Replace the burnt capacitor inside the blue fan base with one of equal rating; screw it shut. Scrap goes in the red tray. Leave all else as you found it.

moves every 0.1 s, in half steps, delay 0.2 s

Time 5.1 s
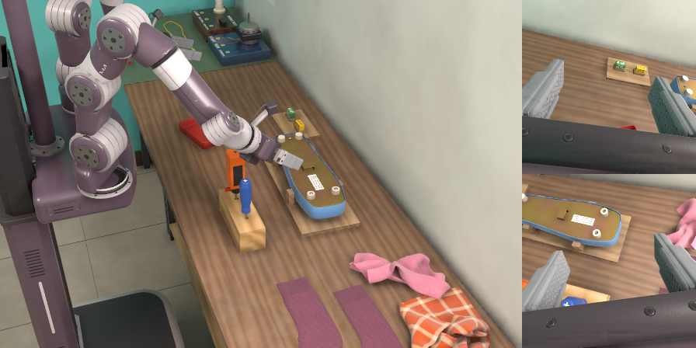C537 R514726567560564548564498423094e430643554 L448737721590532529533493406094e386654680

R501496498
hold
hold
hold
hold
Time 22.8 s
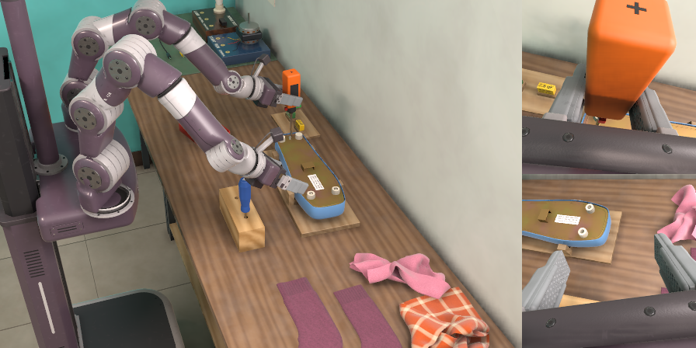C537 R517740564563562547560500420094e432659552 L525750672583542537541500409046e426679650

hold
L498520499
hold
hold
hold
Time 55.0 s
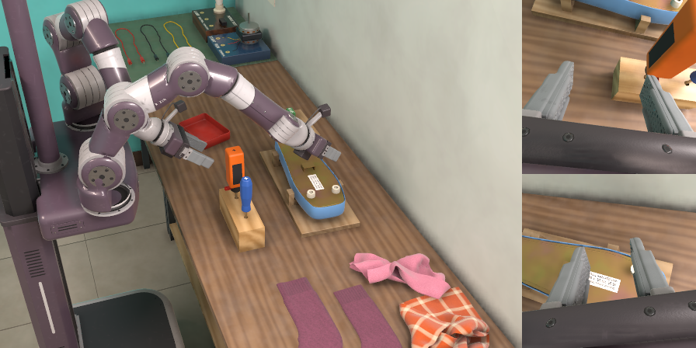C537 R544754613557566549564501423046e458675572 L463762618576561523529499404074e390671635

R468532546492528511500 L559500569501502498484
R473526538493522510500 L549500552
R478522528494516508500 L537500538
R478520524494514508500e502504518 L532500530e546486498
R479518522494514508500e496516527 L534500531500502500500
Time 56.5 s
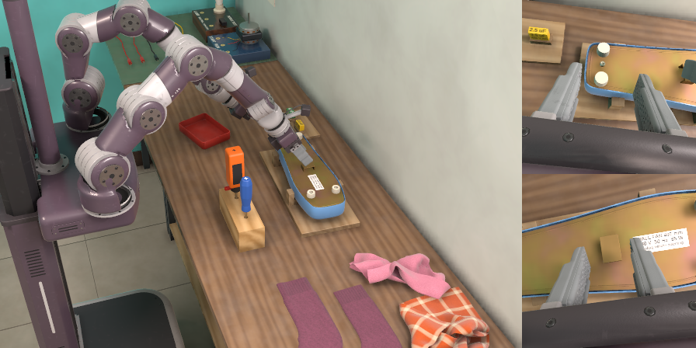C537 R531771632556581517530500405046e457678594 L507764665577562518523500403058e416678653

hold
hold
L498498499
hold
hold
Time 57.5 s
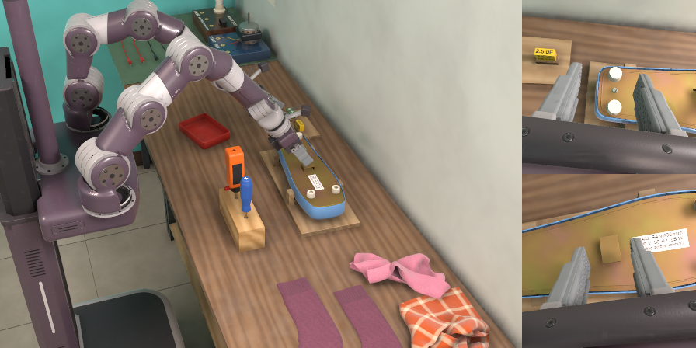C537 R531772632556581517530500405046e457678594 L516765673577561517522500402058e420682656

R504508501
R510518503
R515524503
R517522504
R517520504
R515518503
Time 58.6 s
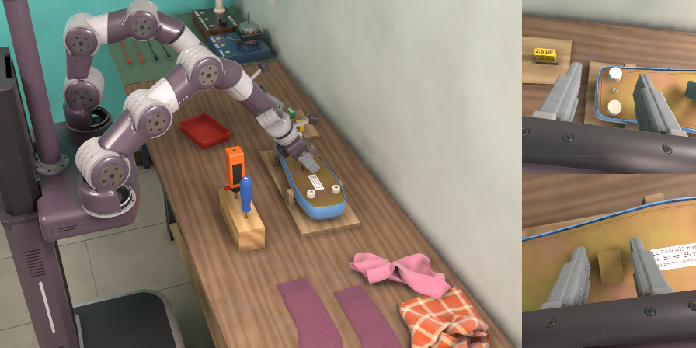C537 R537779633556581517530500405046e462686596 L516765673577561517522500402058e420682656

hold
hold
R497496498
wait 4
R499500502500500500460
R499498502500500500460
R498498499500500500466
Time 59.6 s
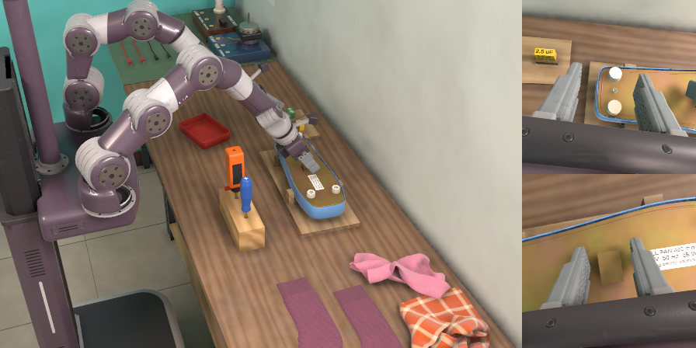C537 R536779633556581517530500405046e462685596 L516765673577561517522500402058e420682656

hold
hold
R497494500
R497490500
R497488500
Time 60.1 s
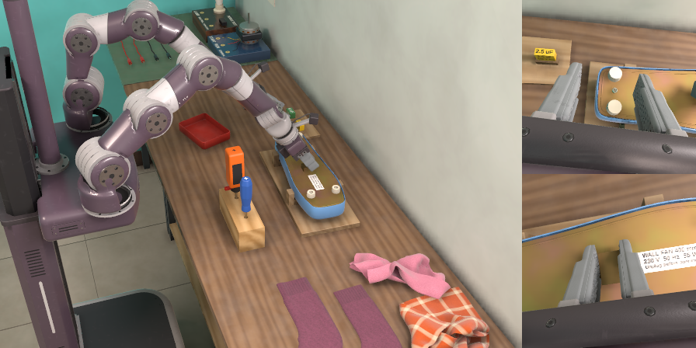C537 R537779633556581517530500405024e462686596 L516765673577561517522500402058e420682656

R497488498
R497488498
R498488499
R498490499
hold
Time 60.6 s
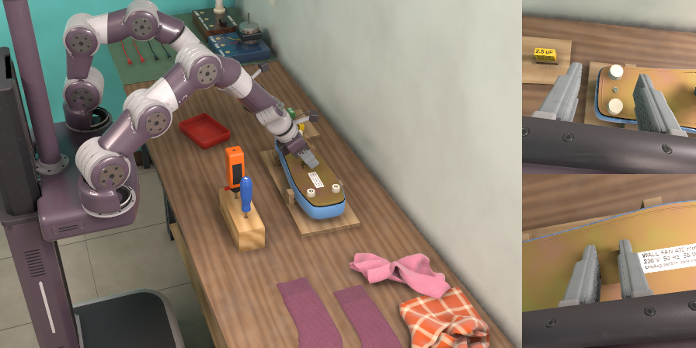C537 R537777633556581517530500405024e461684596 L516765673577561517522500402058e420682656

hold
R497496500
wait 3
R497480498
R497464498
R500456490
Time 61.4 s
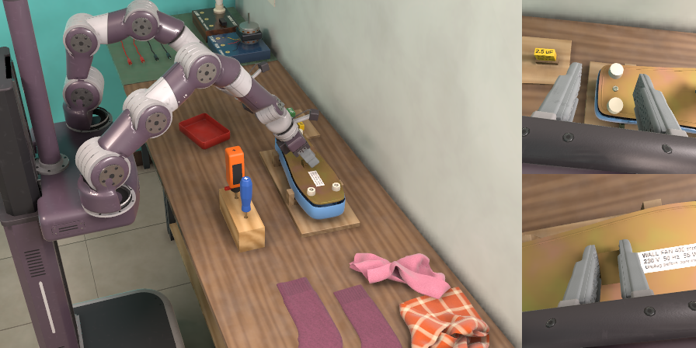C537 R537776633556581517530499405024e461684596 L516765673577561517522500402058e420682656

R506460477502502501500
R518470454502510501500
R526480432500516500500
R529486420498518499500
R529488418500518500500 L500498493
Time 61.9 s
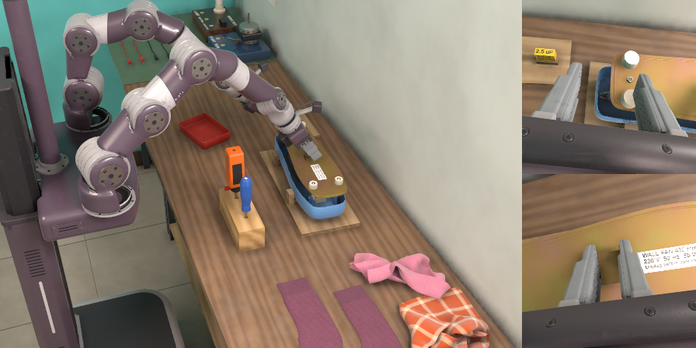C537 R539767628556581516527500404024e459679592 L516765673577561517522500402058e420682656

R529490418500518500500 L507506463499498502500
R527490416500516500500 L515516430498494506500
R526494415498516499500 L518522412498492506500
R521494415498518499500 L517520409498492506500
R517494417500518500500 L516520411498492506500
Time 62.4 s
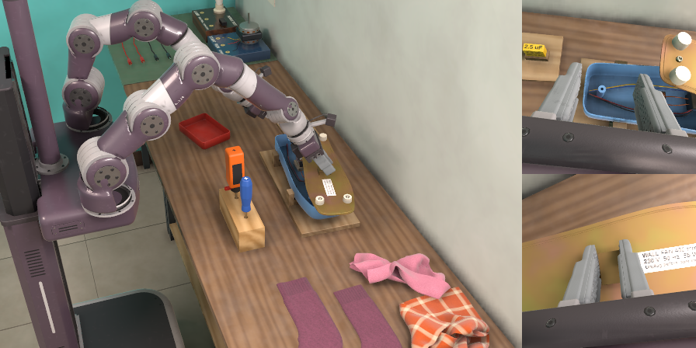C537 R546765610558581508513500401024e462678583 L518766669576562518523500403058e424682653

R514494417500518500500 L516518418498492506500
R514496414500518500500 L508512447
R512498420498516499500 L502502480
R507496451498510499500
hold
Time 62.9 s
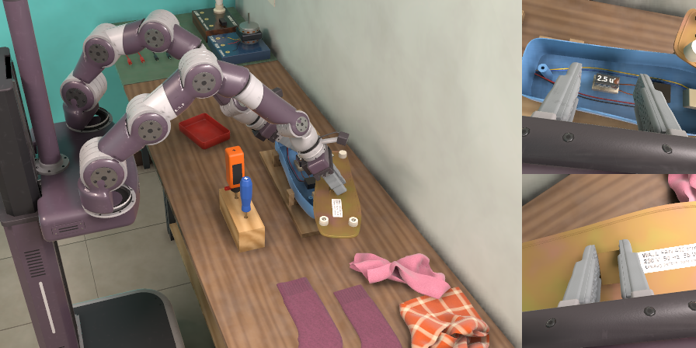C537 R553765585558581498496500400024e465678574 L523772646571567523531501405058e433683640

R497494500
hold
hold
L508516506500500500503
L519536511
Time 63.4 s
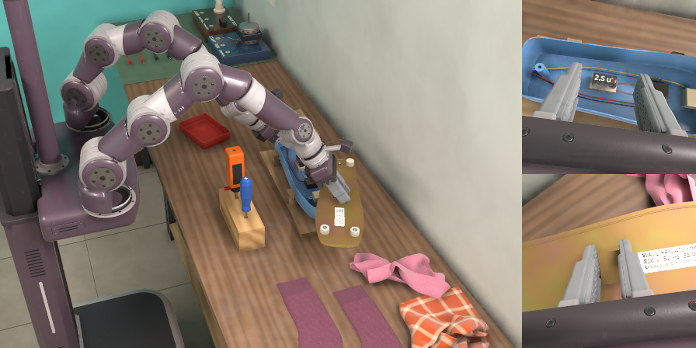C537 R554765578558581495492500400024e466678572 L523772646571567523530500405058e433683640

L522546513498500499495
L521544512
L514536508
L507532505
L503528502
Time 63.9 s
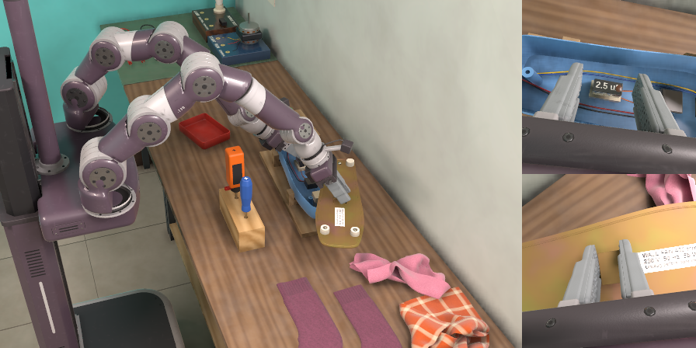C537 R554765579558581495492500400024e466678572 L528782648571567523530500405056e438691641

L503526502
L500516503
L499504502
L497498500500500500500
L497498500500500500460
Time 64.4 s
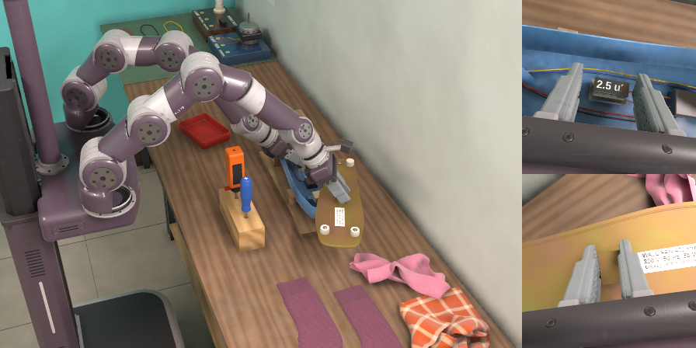C537 R554765579558581495492500400024e465678572 L530788648571567523530500405056e441697641

L497498500500500500460
L497498500500500500460
L497498505500500500490
L497498505500500500490
L497498505500500500490
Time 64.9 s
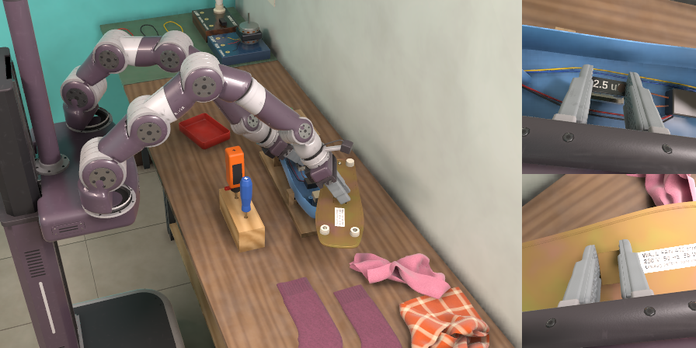C537 R554765578558581495492500400024e466678572 L530788648571567522530500405036e441697641

hold
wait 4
Re502502501 Le492514501
Re502502501 Le483522503
Re502502501 Le480526503
Re503502500 Le482526502
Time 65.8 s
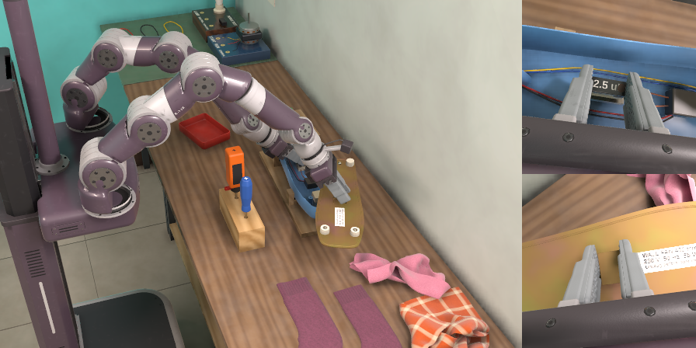C537 R554765578558581495492500400024e465678572 L530788648571567522530499405036e440698642

Re503502500 Le482526502
Re502502501 Le482526502
Re502502501 L498496503501500498500e482526502
L498490503e489512502
L498480503
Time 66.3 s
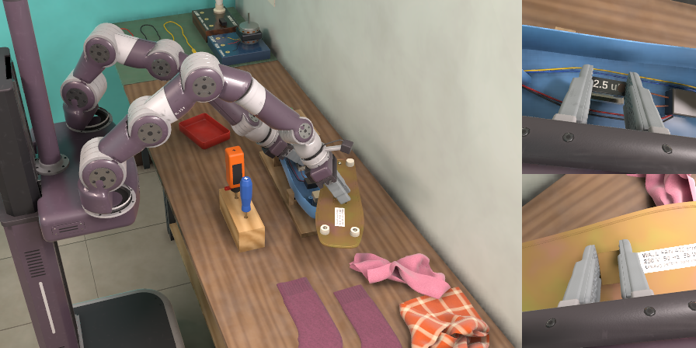C537 R554765578558581495492500400024e466678572 L530788648571567522530500405036e435704642

L498462503
L496442502
L491430506
L481430513
R499498502 L457448533498500506500
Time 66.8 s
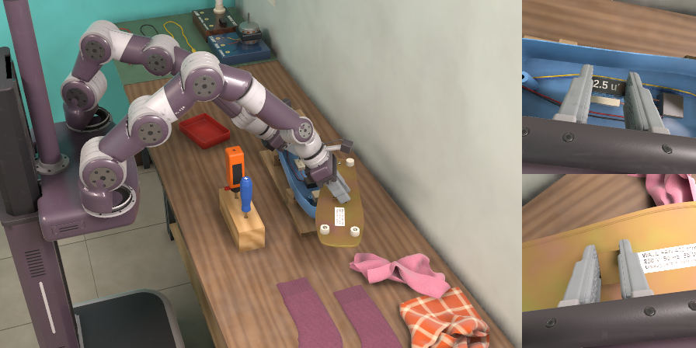C537 R554764579558581495492500400024e466678572 L529780649571567522530500405036e432701643

L431472556496500512500
L414492569497500515500
L408500572497502515500
L408504572497502515500
L409504570497500515500
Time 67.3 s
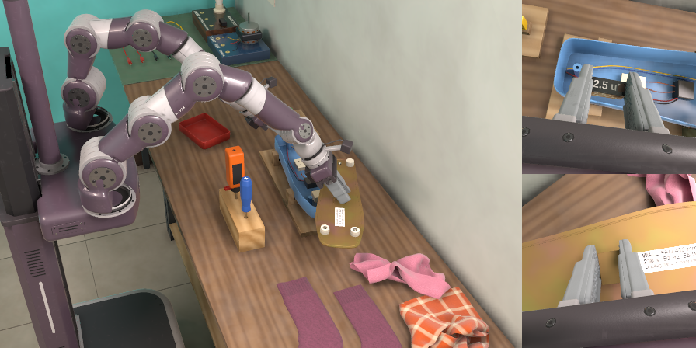C537 R554765579558581495492500400024e466678572 L515771660567572520529500404036e423686648

L409506570497500515500
L409504570498500513500
L409504570
L412502570500502503500
L430502554501502498500
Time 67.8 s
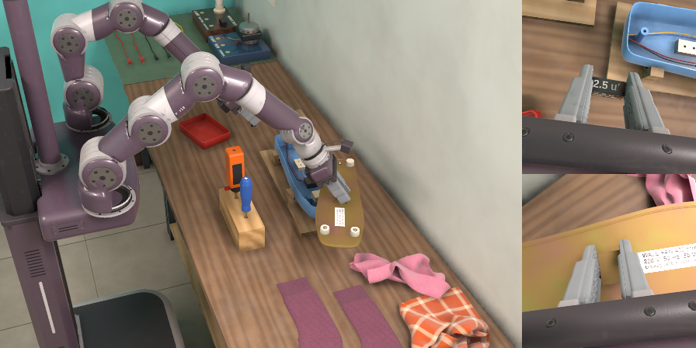C537 R554765579558581495492500400024e466678572 L494772676559579517528500404036e410677657

L456500535502500494500
Re500502500 L471500524503500492500e493488510
L473498525504500491500e504478512
L474496533507498490500e501482513
L468504539507496490500e492498511
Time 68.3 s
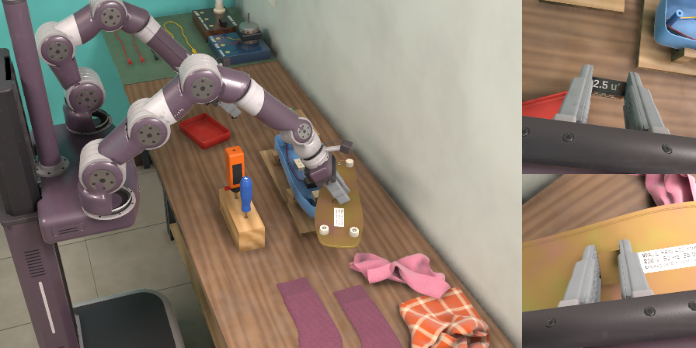C537 R554764579559581495492500400024e465679572 L479771687561577516526498404036e398678659

Re500502500 L462498537505498489500e491494513
L445504547506500485500e490496525
Re502502501 L432516558505500482500e499500543
Re500502500 L436532555504500488500e512508555
L445546547e518520562
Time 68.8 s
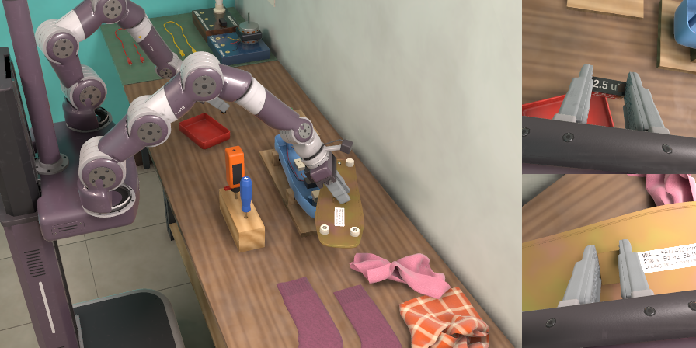C537 R554765579558581495492500400024e466678572 L468772697569569519527500404036e396674663

L451554541e516530560
L458548532e510532551
L477528515e505522528
L490508503e503508507
Le501502498
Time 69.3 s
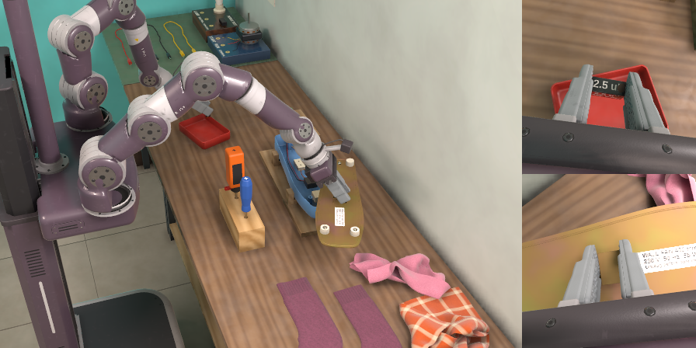C537 R554765579558581495492499400024e466678572 L456784708572567520527499404036e399679678

hold
hold
L496518492
L492536484
L489544480
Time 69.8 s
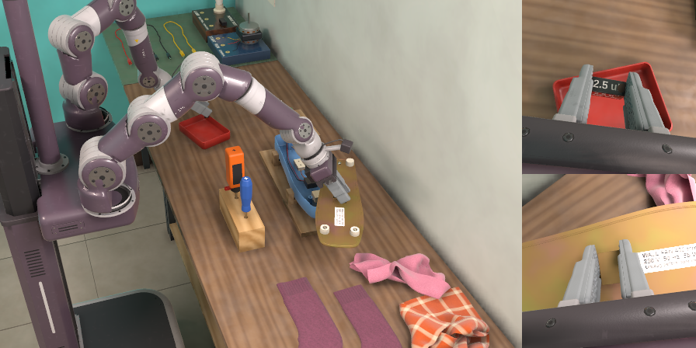C537 R554765579558581495492499400024e466678572 L455784708572567520527500404036e399680679

L490542483
L493536490
L495530494500500500520e507530505
L497516498e501518498
Le500508497
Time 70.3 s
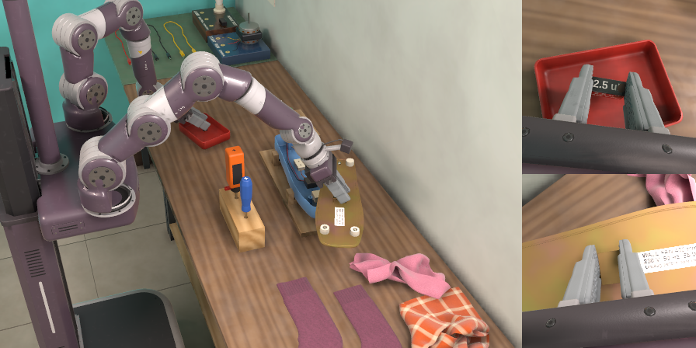C537 R554765579558581495492499400024e466678572 L454795704572567520527500404036e402688682

hold
hold
hold
hold
hold
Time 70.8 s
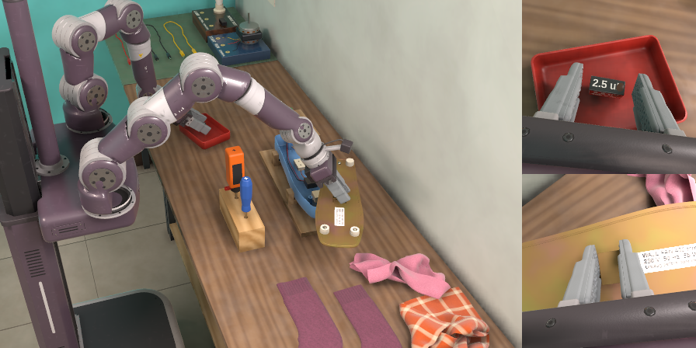C537 R554765579558581495492499400024e465679572 L454797704572567520527500404056e402690682

L500500497
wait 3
L498468499
L501436498500500500505
L516424499
L538434498500500500497
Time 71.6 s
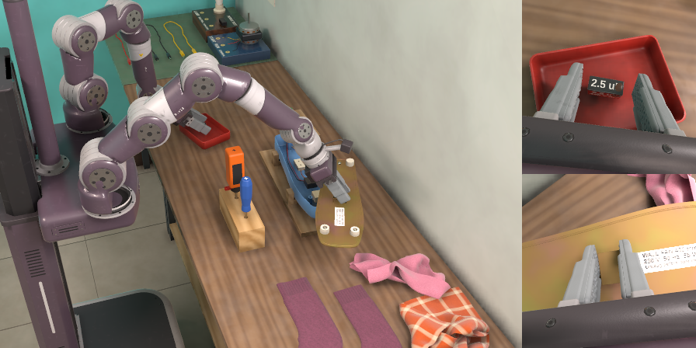C537 R554765579558581495492499400024e465679572 L454795703572567520527500404056e402689681

L569458500500498500500
L590480500501496498500
L599494499501496498500
L600494497498496499500
L600494497498496499500
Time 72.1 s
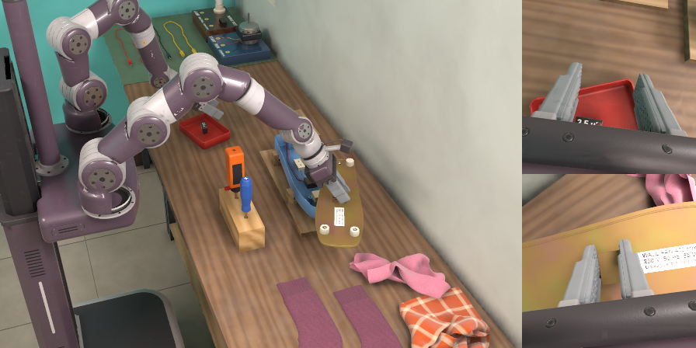C537 R554765579559581495492499400024e465679572 L464782704571567521528500404058e403680673

L599496499501496498500
L600496500501496498500
Re502500501 L600496500501496498500e532554486
Re502498501 L600496500501496498500e518574481
Re502498501 L597494498501496498500e519582484
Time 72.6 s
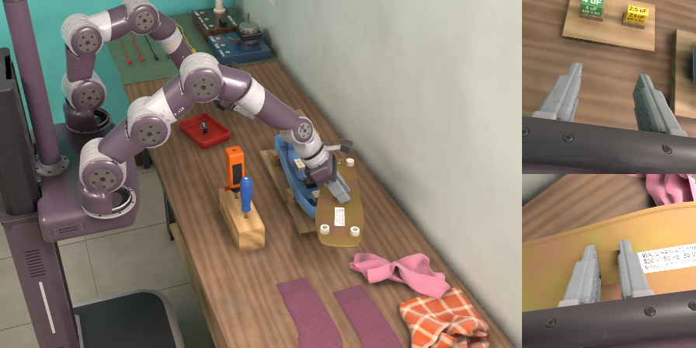C537 R554765579559581495492499400024e465679572 L493782704570567524532500405058e417686672

Re503500502 L597494498498496499500e533580491
L592496499
L558496502501498498500
L520496502
hold
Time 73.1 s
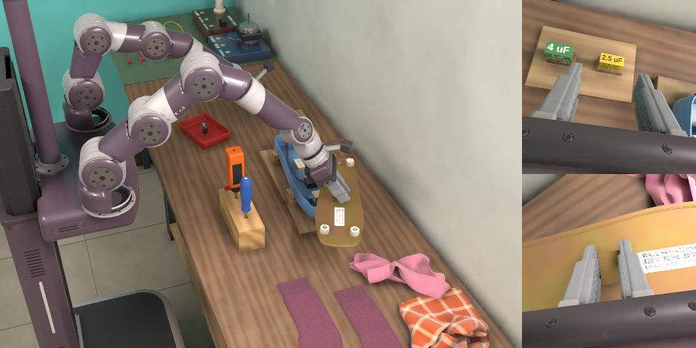C537 R554765579559581495492499400024e466678572 L520782704569567526535500407058e425704669

hold
hold
hold
L499500502
hold
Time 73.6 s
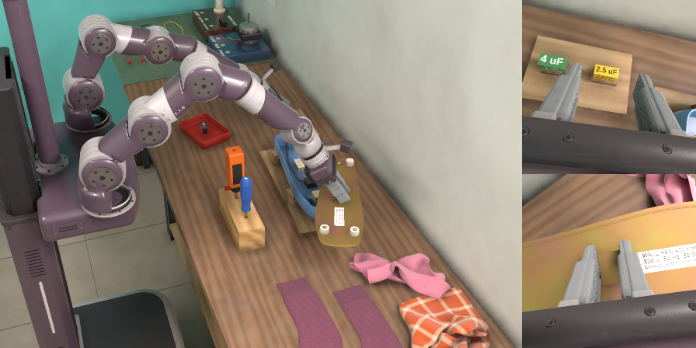C537 R554765579558581495492500400024e466678572 L523782704569567527536500407058e426706668

hold
L497498500
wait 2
L517516507500500500503
L534534514500502500500
L538542515
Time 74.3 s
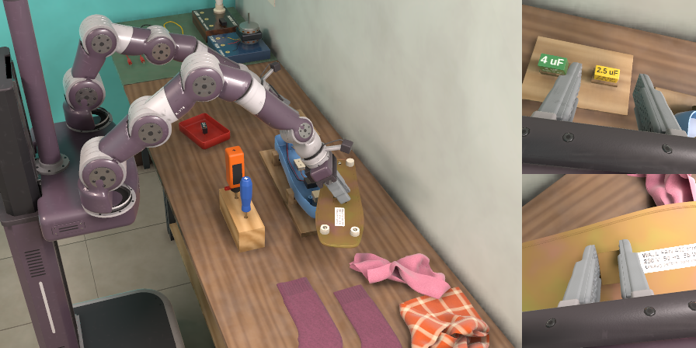C537 R554765579558581495492500400024e466678572 L523782704569567527536500407058e426706669

L531538512500502500500
L519530508501502498503
L508524506500502497495
L505522503
L503524502
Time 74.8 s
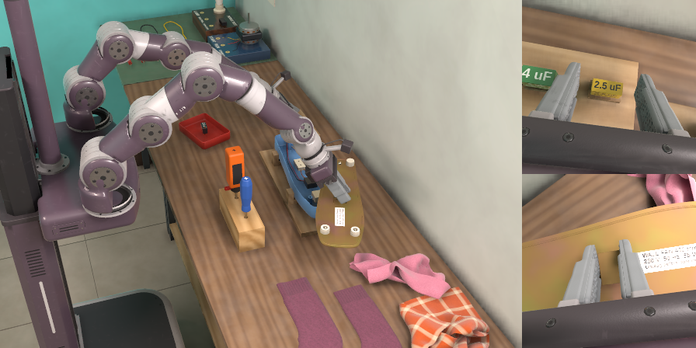C537 R554765579558581495492499400024e466678572 L531792707569567526534500406061e436713673

hold
L498504499
hold
L496498499500500500460
L497496500500500500460
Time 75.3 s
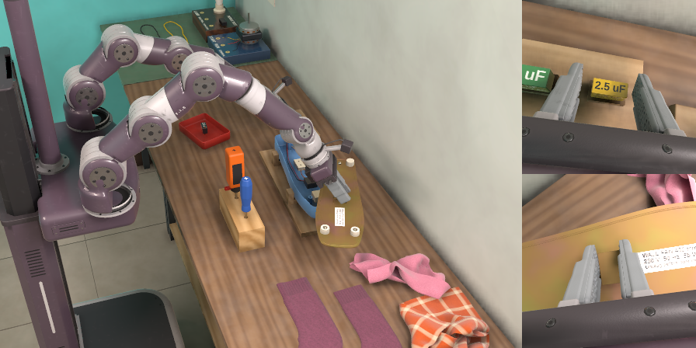C537 R554765579558581495492499400024e466678572 L532797708570567525534500406056e438717674

L498498499500500500460
L498498499500500500490
L498498499500500500490
L497498500500500500490
hold
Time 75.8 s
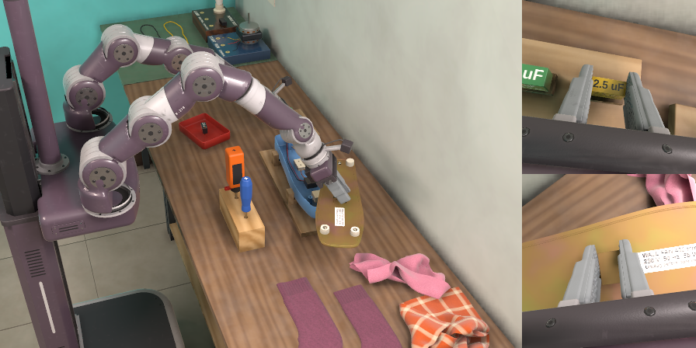C537 R554765579558581495492500400024e466678572 L532797708570567525534500406036e438717674

hold
L498498499
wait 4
L497496498
hold
hold
hold
L498486499
L498472496
L496448485
